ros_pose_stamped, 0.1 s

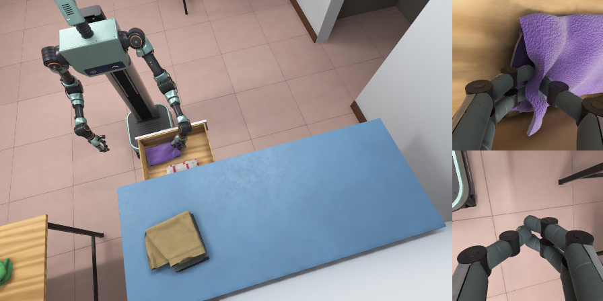R 384 -241 668, 25 23 -94, 97 -7 24, 0, tips 0 -5 144, 12 4 147, -12 3 147. L 534 270 705, 1 -40 -92, 5 -92 40, 2, tips 0 18 144, 12 -1 146, -12 0 145. Base. Camera 1357 450 2301, -40 8 -91, 27 96 -4
right_pose: {position: {x: 0.3843, y: -0.2407, z: 0.6685}, orientation: {x: 0.712, y: 0.681, z: 0.172, w: 0.004}}
right_gripper: {position: 0.0000}
right_thumb: {thumb_x: 0.0000, thumb_y: -0.0046, thumb_z: 0.1435}
right_index: {index_x: 0.0115, index_y: 0.0042, index_z: 0.1466}
right_middle: {middle_x: -0.0115, middle_y: 0.0033, middle_z: 0.1469}
left_pose: {position: {x: 0.5336, y: 0.2697, z: 0.7053}, orientation: {x: 0.979, y: 0.023, z: 0.002, w: 0.204}}
left_gripper: {position: 0.0016}
left_thumb: {thumb_x: 0.0000, thumb_y: 0.0181, thumb_z: 0.1441}
left_index: {index_x: 0.0115, index_y: -0.0014, index_z: 0.1464}
left_middle: {middle_x: -0.0115, middle_y: 0.0002, middle_z: 0.1451}
base: {forward: 0.0000, left: 0.0000, turn_left: 0.000}

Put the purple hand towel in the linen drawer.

right_pose: {position: {x: 0.3842, y: -0.2407, z: 0.6685}, orientation: {x: 0.712, y: 0.681, z: 0.173, w: 0.004}}
right_index: {index_x: 0.0115, index_y: 0.0027, index_z: 0.1464}
right_middle: {middle_x: -0.0115, middle_y: 0.0008, middle_z: 0.1458}
left_pose: {position: {x: 0.5339, y: 0.2711, z: 0.7053}, orientation: {x: 0.978, y: 0.024, z: 0.001, w: 0.206}}
left_gripper: {position: 0.0000}
left_thumb: {thumb_x: 0.0000, thumb_y: -0.0072, thumb_z: 0.1318}
left_index: {index_x: 0.0115, index_y: 0.0199, index_z: 0.1342}
left_middle: {middle_x: -0.0115, middle_y: 0.0174, middle_z: 0.1348}
